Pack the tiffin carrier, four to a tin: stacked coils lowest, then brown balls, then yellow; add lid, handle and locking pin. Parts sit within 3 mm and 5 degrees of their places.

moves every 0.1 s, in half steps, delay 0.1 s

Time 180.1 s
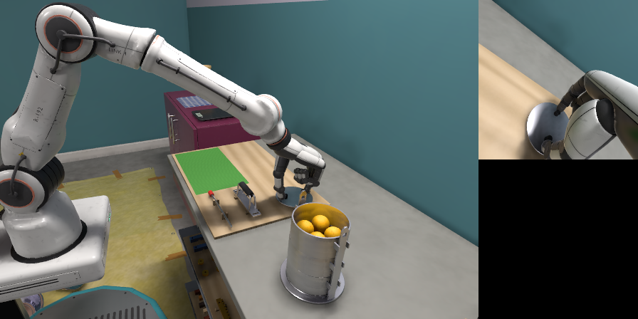C527 R541615434500600501592500539042t521523676i521610678m509562595r486558585l470557577e420506403

R498464500m500500496r499501496l500501497
R498432500
R498410500m500501497r499502498l500501498
R498398500
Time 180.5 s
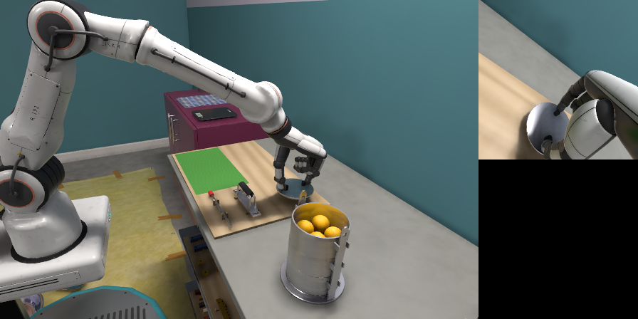C527 R541605434500600501592500539042t521523676i521610678m509562591r486559581l469558573e417505402

R500392498m500502499r500502499l500501499
R499394490
R499396478
R499408456
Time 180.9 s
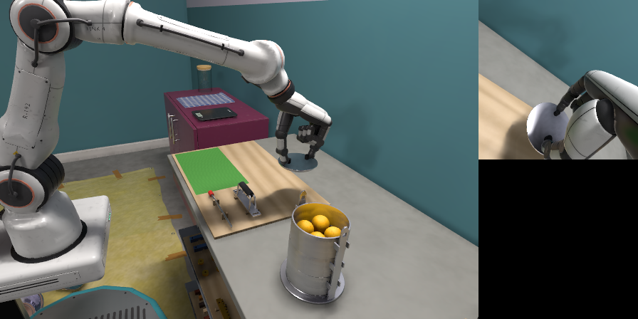C527 R541582433500600501592499539043t521523676i521610678m509564589r486560580l469560572e411502401

R496424434
R495450412
R496472400
R496492394
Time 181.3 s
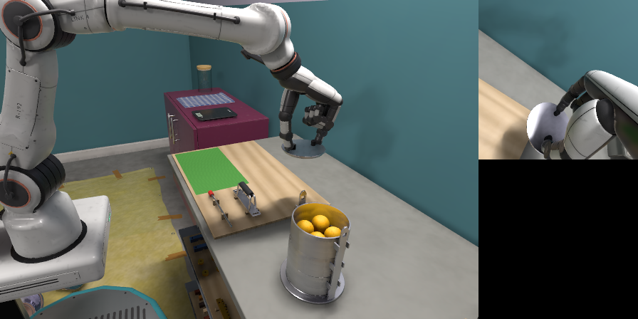C527 R540568417500600501592499539043t521523676i521610678m509564589r486561580l469560572e408501398

R495500391
R495504391
R494504393
R495504391
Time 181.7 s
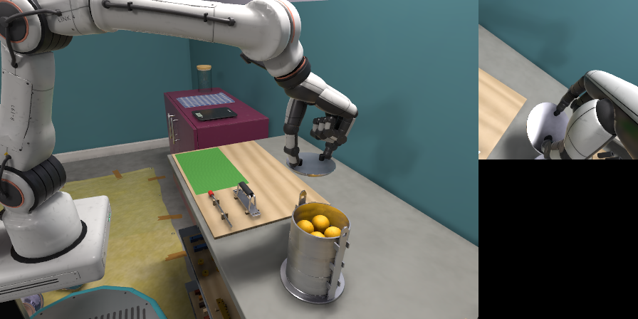C527 R540567394500600501592499540043t521523676i521610678m509564589r486561580l469560572e409501392

R494504393
R494506399
R496504408
R496504430
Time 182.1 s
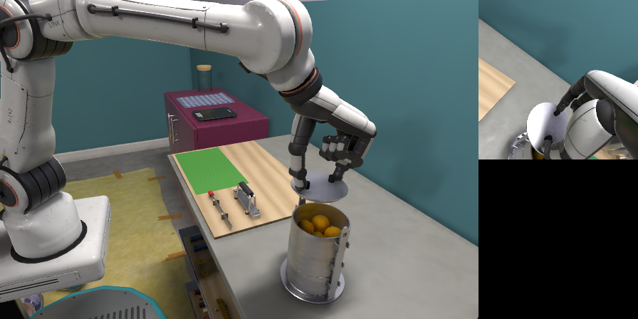C527 R539568372501600501592499540043t521523676i521610678m509564589r486561580l469560572e412503386

R497502454
R497500480
hold
R498500502
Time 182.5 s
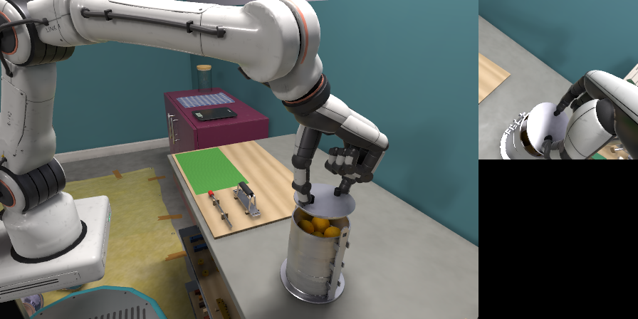C527 R539568363500600501592499540043t521523676i521610678m509564589r486561580l469560572e414505382

hold
hold
hold
R498510500
R498520500
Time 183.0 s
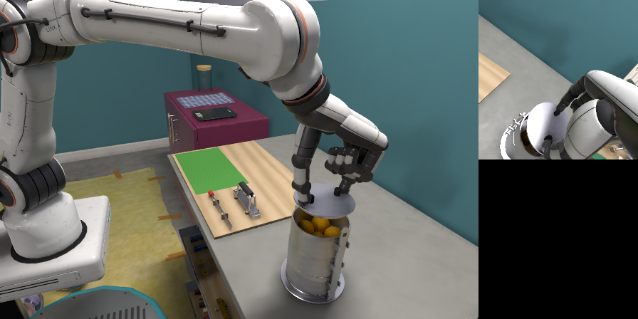C527 R539568363500600501592499539043t521523676i521610678m509564589r486561580l469560572e414504382

R500526500502502500500
R500526500t502519498
R498526500
R498524502
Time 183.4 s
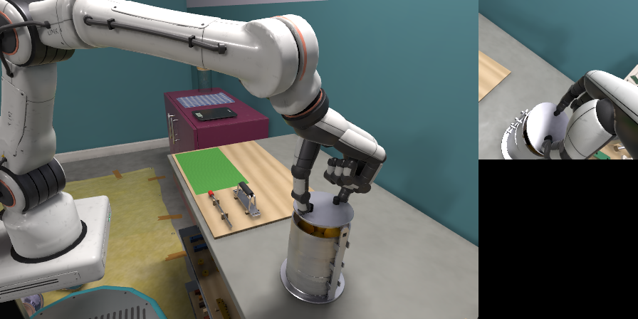C527 R539574363500600502592499539043t521523677i521610678m509564589r486561580l469560572e415505382

R500520502
R498518502
R498518500
R498514500
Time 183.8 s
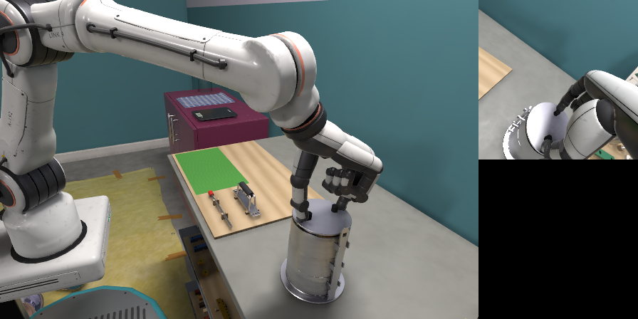C527 R539578363500600502592499539043t522523677i521610678m509564589r486561580l469560572e415505382

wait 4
Rt501514498i501486498
Rt500505500i500495500
Rt500499500i500501500
Rt500499500i500501500
Rt500498500i500502500
Rt500498500i500502500
Rt500497500i500503500
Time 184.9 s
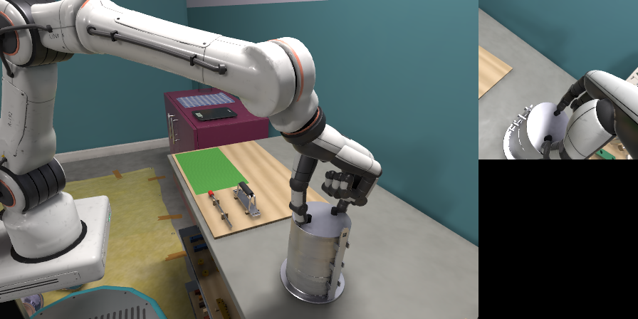C527 R539579363500600502592499539047t522520677i521614678m509564589r486561580l469560572e415505382

Rt500497500
Rt500497500
hold
R498502500
Rt500501500
Rt500501500
R500498500
R498484500
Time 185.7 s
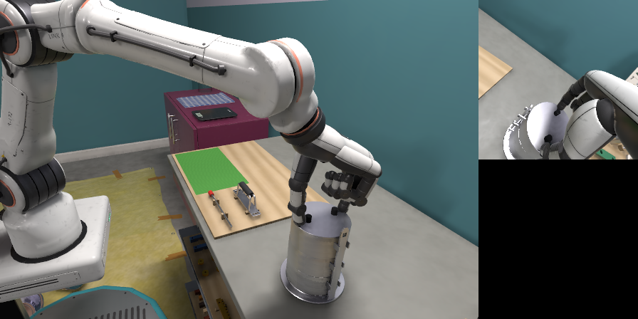C527 R539579363500600502592499539050t522518677i521615678m509564589r486561580l469560572e415505382

R498462502t500499500i500499500m500499504r500499502l500499502
R498432502t500499500m500498509r501498506l500497507
R493416510t500503500i500497500m500498515r501497514l501496512
R478440539t500509500i500492500r500498511
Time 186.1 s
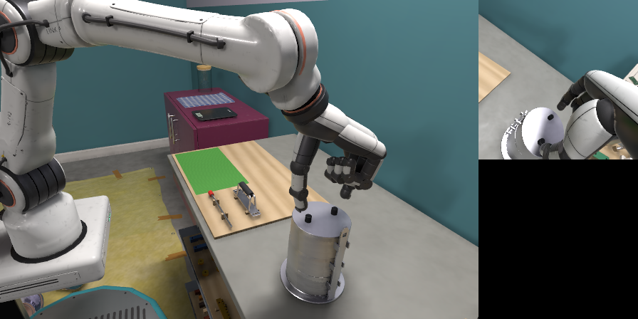C527 R539569363500600502592499539049t521518677i521615678m509562596r487559584l468557577e414504382

R462480572t500512500i500488500r499499507l501499505
R454510589t500511500i500488500
R452520593t500502499i501496499
R450530595t500511498i501488498m500500497r500501497l501501498
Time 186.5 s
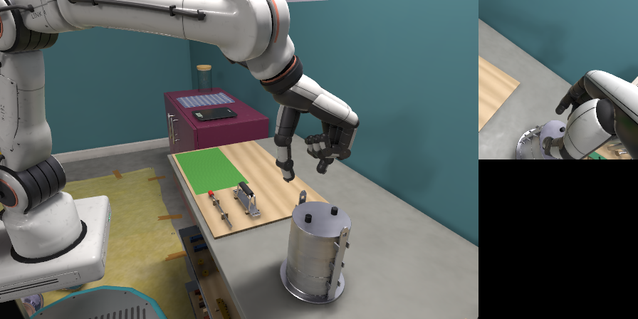C527 R531565378500600501592499538030t521530677i521602678m509561605r486557594l469555585e405500388

R450536591500498500500t500502500i500498500m500500501r500501500l501500500
R453542587t500505500i500495500m500501500r500500499l501500500
R455546585t501514497i502486497m500501497r500500497l500500497
R455550587t500499500i500502500m500500501r500500501l500500501
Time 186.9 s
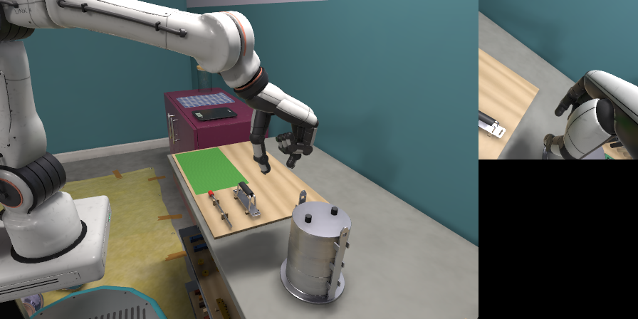C527 R521573398501600501592499539022t522535676i522597677m509562604r486557593l470555584e392497394

R455552583i499507501r500500502
R455554583t499491502i498510502m500500503
R457554582
R462560572500498500500
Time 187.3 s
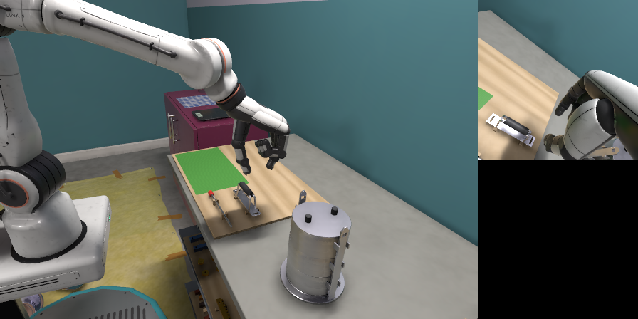C527 R511584416500600501592500539025t521534676i522599678m509562605r486557594l470555585e383496397

R468564558
R482556533
R493542514
R498524504
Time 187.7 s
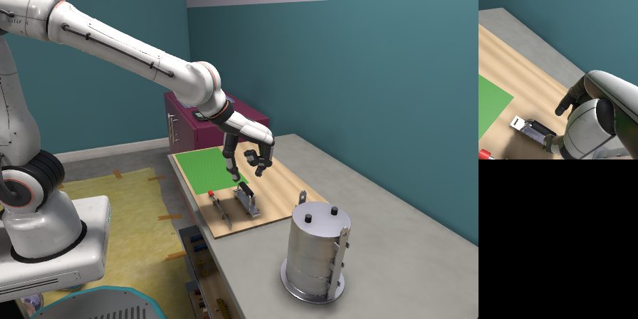C527 R506596426500600500592500539026t521533677i521600678m509562605r486557594l470555585e381495397

hold
hold
R500514498
R500528498
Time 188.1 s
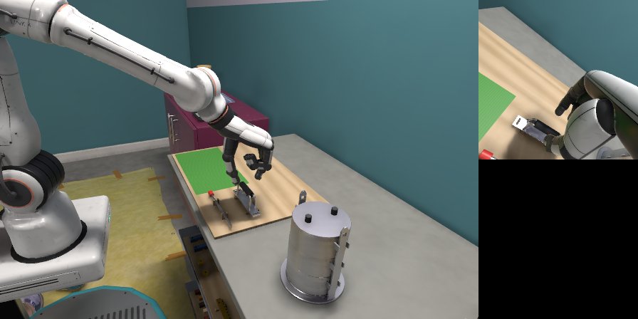C527 R506598427500600501592500539026t521533677i521600678m509562605r486557594l470555585e382495397

R498536500
R500532500
R498528500
R498520498
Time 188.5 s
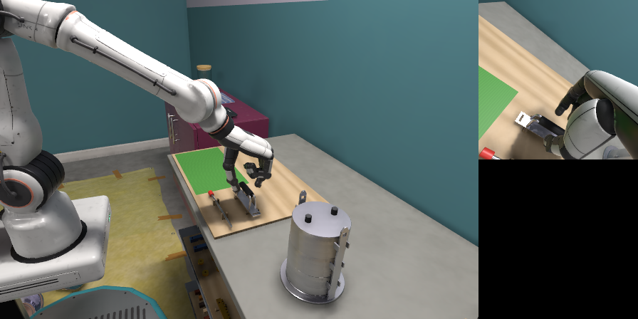C527 R506605426500600501592500540026t521533677i521600678m509562605r486557594l470555585e385496398

R500512500
hold
hold
R498500500t500503500i500498500
Rt500506500i500495500
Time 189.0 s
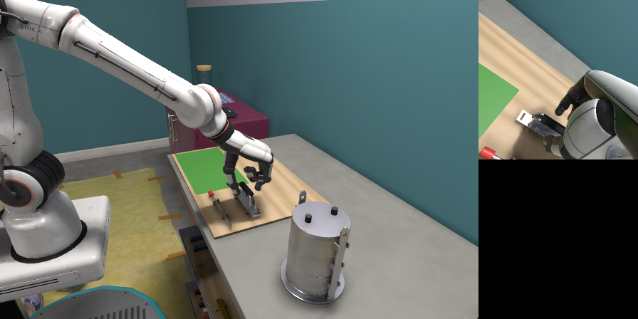C527 R506607426500600501592500539026t521533677i521600678m509562605r486557594l470555585e386496398

hold
Rt500504500i500495500
Rt500504500i500495500
Ri500495500
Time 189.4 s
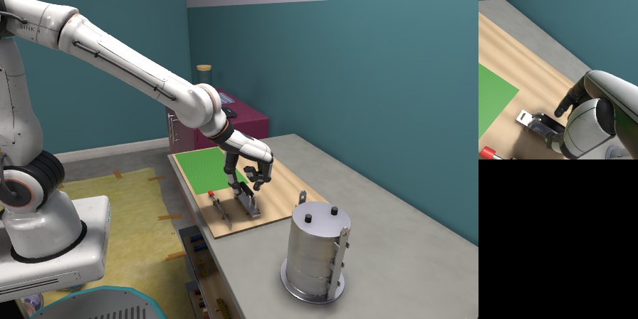C527 R506607426500600501592500539018t521539677i522595678m509562605r486557594l470555585e386496398

Rt500504500i500495500
Rt500504500i500495500
Rt500504500i500495500
Rt500504500i501495500
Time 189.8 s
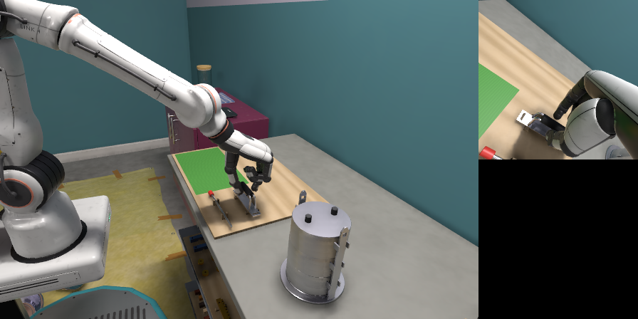C527 R506607426500600501592500539010t522544677i522589678m509562605r486557594l470555585e386496398

Rt500499500i501495500
Ri501495500
Ri500495500
Ri500495500
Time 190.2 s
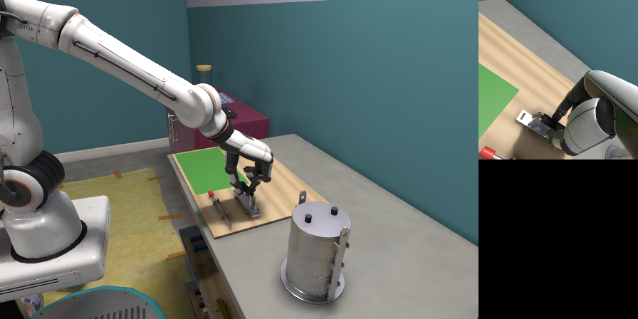C527 R506607426500600501592500539007t521544677i523583678m509562605r486557594l470555585e386496398

Rt500504499i500496499
Rt501511497i502491496m500500497r500500497l500501497
Rt501518495i502486494m500499495r500500496l501500496
Rt502518495i503484494r500500496l501501496
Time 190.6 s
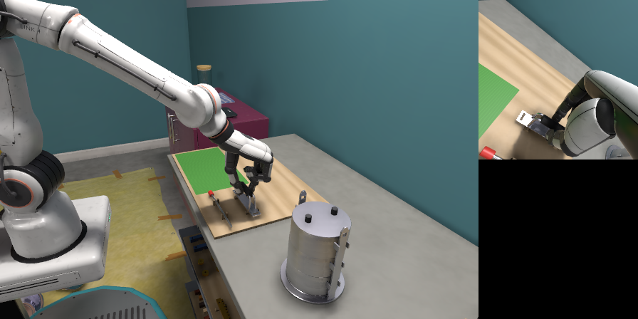C527 R506607426500600501592500539005t521545676i523579678m509562605r486557593l470556584e386496398

Rm500500495r500500496l501501496
Rm500500495r500500496
Rm500500496r500501496l501501497
Rm500500496r500501496l500501497
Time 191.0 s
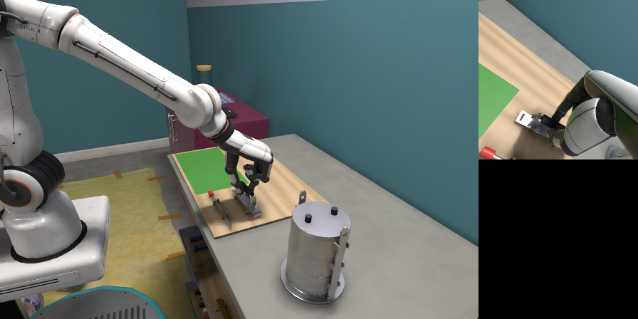C527 R506607426500600501592500539003t521546676i524579678m509562598r486557587l470557579e386496398

Rm500500496r500501496l500501497
R500498500
R500482500m500501496r499501497l500501497
R498462500
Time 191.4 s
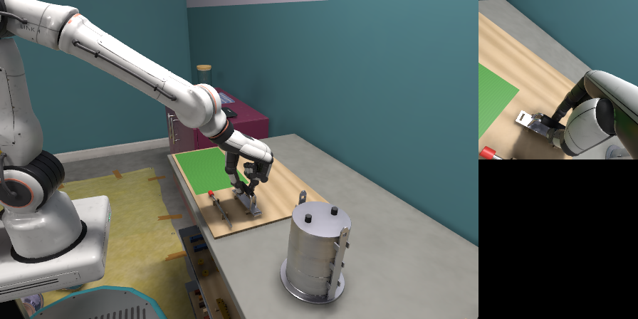C527 R506607426500600501592500539003t521546676i524579678m509562593r486558583l470558575e386496398

R498434498m500501497r499502498l500501498
R500412500
R500398500
R500394498m500501499r500502499
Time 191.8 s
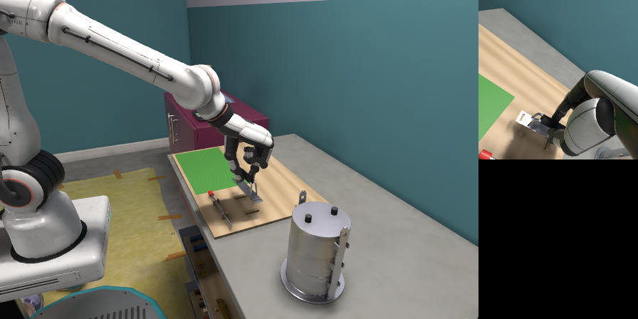C527 R506594426501600501592499539004t521546676i524579678m509563590r486560580l469559573e380495397

R503394490
R509398481
R523412457500502502500
R534434436
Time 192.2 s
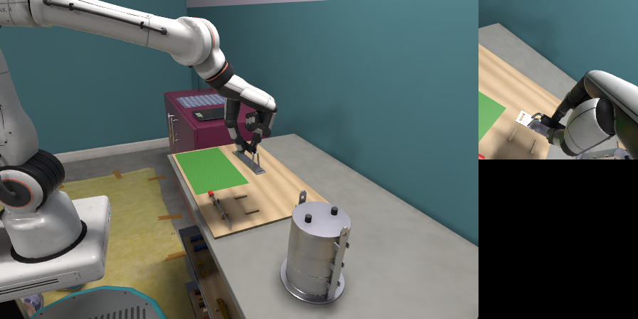C527 R506571424501600501592499540004t521546676i524579678m509564589r486561580l469559572e375495397

R543462418500502502500
R548484411
R550498405500504500500
R550502405
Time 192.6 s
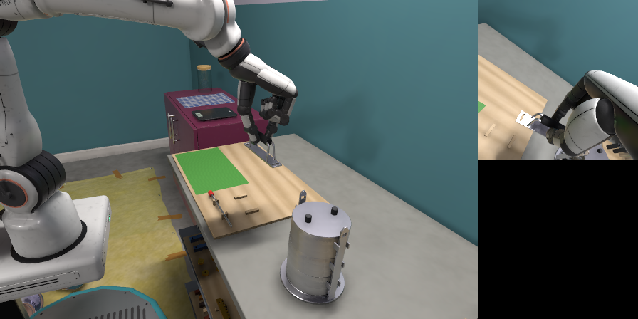C527 R515561408500600501592500538004t521546676i524579678m509564589r486561580l469559572e384496396

R550504405498504500500
R550506405
R548506407498504498500
R550504407
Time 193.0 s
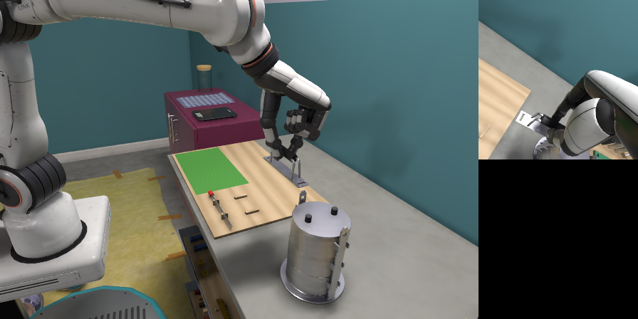C527 R527562388500600501593500536004t521546676i524579678m509564589r486561580l469559572e397498393

R545502413
R541504418500502500500t504517495i502485494
R532504440500504500500
R520502461
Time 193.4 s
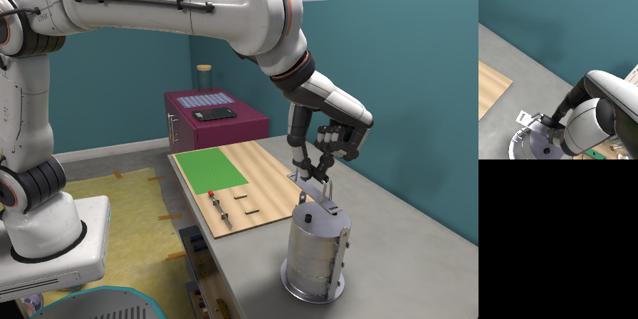C527 R537562369500600502594500535004t522546676i524579678m509564589r486561580l469559572e410502385

R509500483
R500500496498500498500
hold
hold
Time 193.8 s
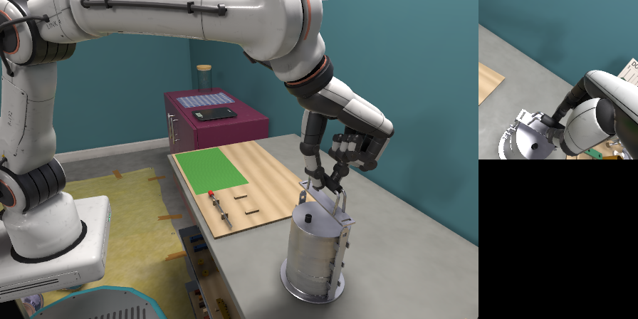C527 R540563363500600501594500534004t522546676i524579678m509564589r486561580l469559572e414504383

hold
hold
R500502502498498500500
R500502502496494502500
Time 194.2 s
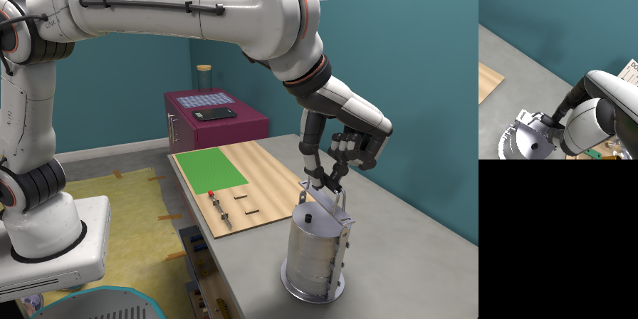C527 R540563364500600501594499534004t522546676i524579678m509564589r486561580l469559572e414504383

R500502502496492504500
R498502502498494504500
hold
hold
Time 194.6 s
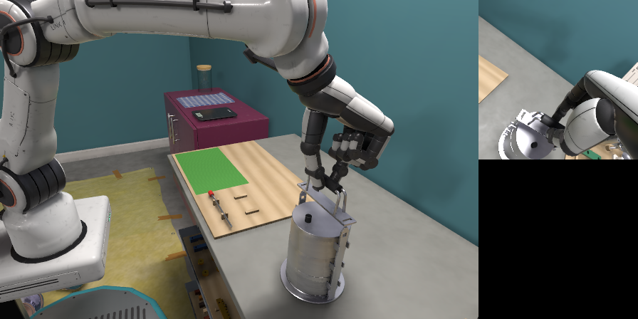C527 R540563364498600498592502538004t522546676i524579678m509564589r486561580l469559572e416505383

hold
R498508500
R498514500
R500518500
R500520500
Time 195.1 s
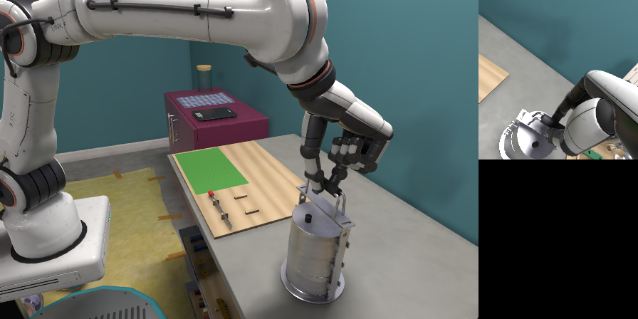C527 R540565364498600499592502538004t522546676i524579678m509564589r486561580l469559572e416505383

R498522502
R498520502
R498516500
R498518500
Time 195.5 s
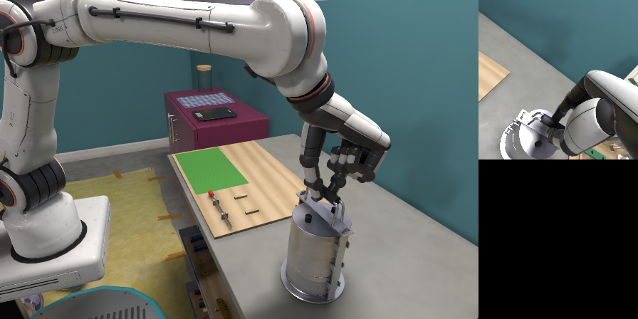C527 R540569364498600499592502538004t522546676i524579678m509564589r486561580l469559572e416505383

R498516502
R498512502
R498506500
hold
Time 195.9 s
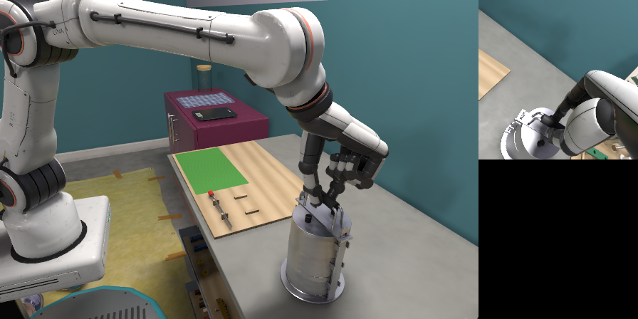C527 R540572364498600499592502538004t522546676i524579678m509564589r486561580l469559572e416505383

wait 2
Rt501508498i501492498
Rt500499500i500499500
Ri500501500
Rt500499500i500501500
Rt500498500i500502500
Rt500497500i499503500
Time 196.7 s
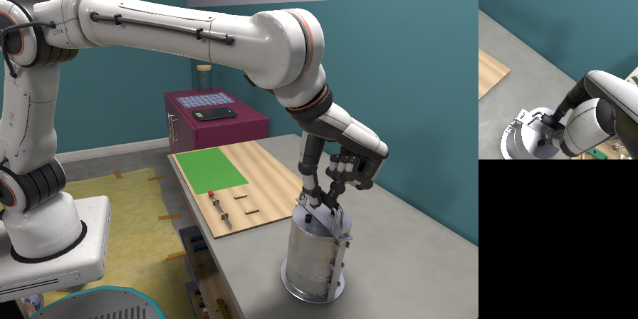C527 R540572364498600499592502538007t522545676i523581678m509564589r486561580l469559572e416505383

Rt500493500i499511499m500499506r500497504l501498503
Rt499495500i498510500r500498504l501497505
Rt500499500m499498511r500497509l501497508
Rt500501500m499500506r500499506
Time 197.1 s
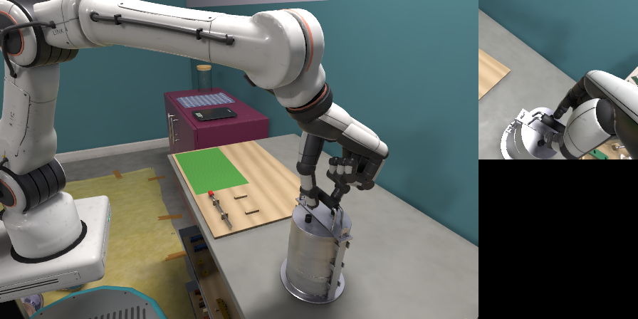C527 R540572364498600499592502538017t522538676i522591678m509563595r486559584l469557576e416505383

Ri500501500m499501506l500500504
Rm500500503r500500503l500500503
Rm500500503r500499504
Rm500500503r500500503l501500502
